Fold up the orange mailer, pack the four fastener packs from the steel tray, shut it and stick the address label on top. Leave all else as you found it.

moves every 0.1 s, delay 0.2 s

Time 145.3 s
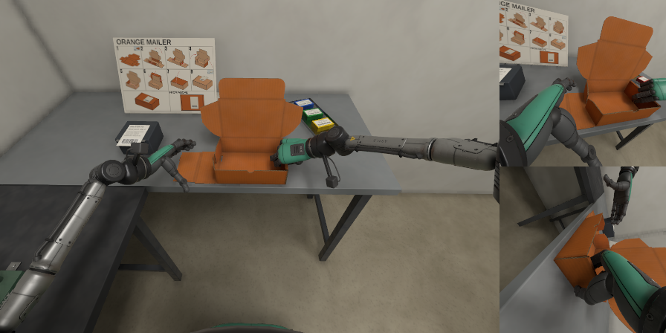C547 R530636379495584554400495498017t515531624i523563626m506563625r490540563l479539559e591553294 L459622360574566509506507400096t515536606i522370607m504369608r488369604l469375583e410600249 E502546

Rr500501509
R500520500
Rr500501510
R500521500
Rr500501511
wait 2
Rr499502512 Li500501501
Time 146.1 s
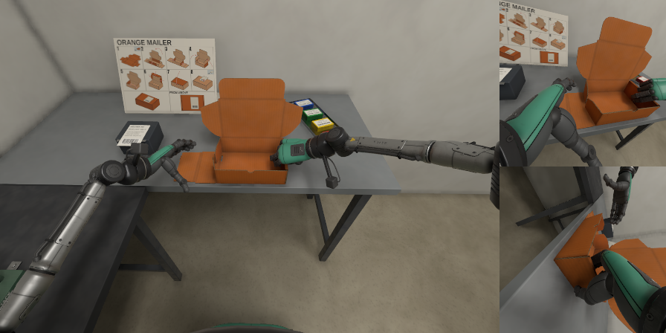C547 R530636380494583555400494498017t515531624i523563626m506563625r490539563l479539559e591554294 L459622361574566509506507400096t515536606i522370607m504369608r488369604l469375583e410600250 E502546

Lt500496505i500507507m501504504r499509505l501501502
Rr500503512 Lt503489511i501514513m502511510r499542511l502521517
Rr500503512 Lt499480514i502520514m502514512r501580489l506558520
Rr500503513 Lt502481511i502519511m502516512r502576465l509580491
R499521500r499504513 Lm501515509r501545456l507562461
Lt501494503r500513473l504529460
Rr499504513 Lt498498501m500506502r501503488l501503480
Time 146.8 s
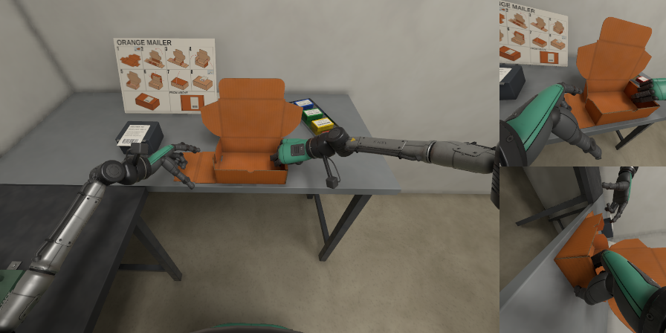C547 R530636380494583555400494498017t515531624i523563626m506563625r490539564l479539560e591554294 L459622361574566509506508400096t516516621i524391623m506385622r488454587l476448594e410600250 E502546

Lr501501495l501500496
R499519500t500504500i500494500m500496500r500502505 Lt499489501i500505501m500506500r501500496l501500496
R499516500497500498500r500501503 Lt500488501i500511501m500511500
R499512500498500498500t500504500i500494499m500495500r500501502 Lt500487501i500512501m500512500
R500508499t500504500i500500499m500495500 Lt500491501i500511500m500512500l500500499
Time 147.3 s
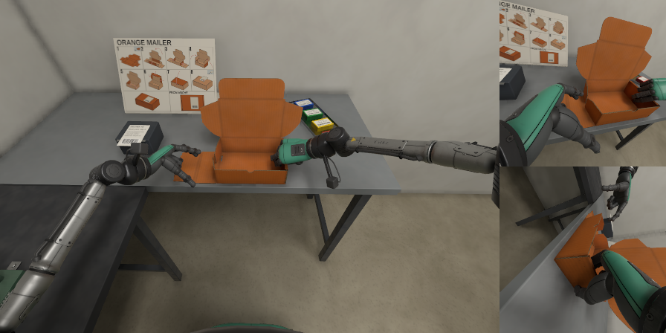C547 R531636380494583555400494498014t515532624i524561626m506561625r490540564l479540560e591554294 L459622360574566509506507400096t515509624i524398625m506397625r490460567l479461561e410600250 E502546

R501504499499500499500t500504500m500495500 Li500511500m500512500
R501500499t500504500m500501500 Li500511500m500512500
R503499497500499500500t500504500m500501499 L503500497500499500500t500498498i500511500m500512500
R506499493500498500500t501508497i499495499m499493497r500500501 L508500488500498500500t500493499i500510500m500510500
R509499488500497500500t503523489i498487495m499483492r500500498l500500498 L512500481500497500500t500490500i500505500m500505500
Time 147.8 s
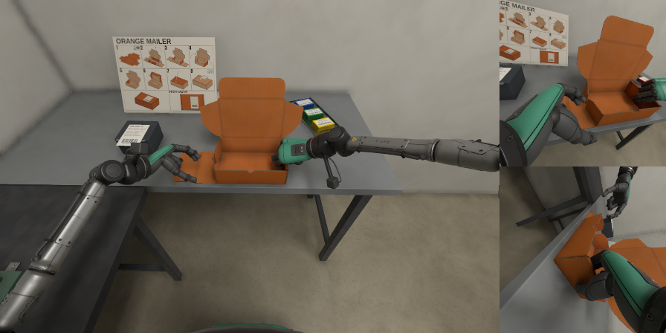C547 R531635378494584554400495498008t515537625i524561625m507560626r490540565l479539560e592553293 L459622360574566509506507400065t515496625i524417626m506416625r490460566l479461560e410600248 E502546

R511499486500497500500t505536479i496479491m498477488r500500497 L514500478500497500500t500489500i500503500m500503500
R511499487500497500500t504532483i497483493m499482491r500500497l501500497 L514499479500497500500t500496500i500504500m500503500
R510500488500496500500t503528486i498486494m498484492r500500497 L513500479500497500500t501483497i499511498m500510497r500500498l500500498
R509500489500496500500i500485494r500500497l501501498 L513500480500497500500t500498500i500500499m500501500r500500499l501500500
R510500488500496500500t504532483i499482492m502483490l500500498 L513500479500497500500t500499500i500497500m500498501r500500501l500500501
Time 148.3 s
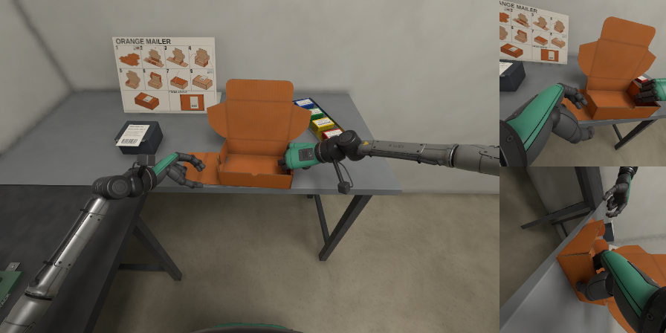C547 R535635373492584554400495494003t515540623i521559625m505557625r490540563l479540557e598552289 L464622352574567512510507401046t515485625i524425626m506424625r490460566l479461560e411602240 E502546

R510499488500497500500t503535480i498480491m499481489r500501497l500500498 L513500479500497500500r500500501l500500501
R510500488500497500500t503539476i496479490m497479488l500500498 L513500479500497500500
R508500490499497500500i494480491r500501497l500501498 L511500484500498500500m500499500
Ri492482492l500501498 L506500492
R501500499i491484493r500501498l500501498
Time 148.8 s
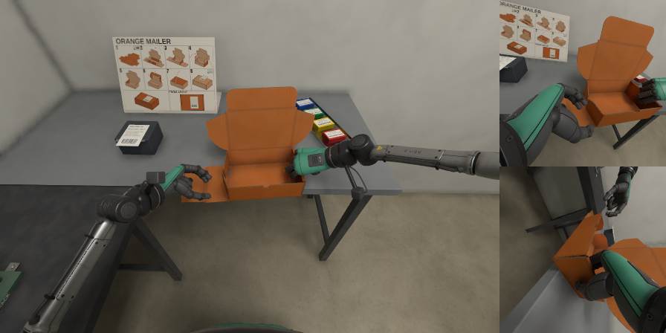C547 R540635367489583554401495487003t517539624i529556624m507556625r490541558l479540554e603552285 L471622341572567517517507402041t515481624i524425625m506425626r490460566l479461560e415604229 E502546

L499501500500500499500
Rt505535480i493488494m498482490r500501499l500501498
Rt504530485i494490495m498485492r499501499
Ri495489495r499502499
Rt505533482i497485493m500482490
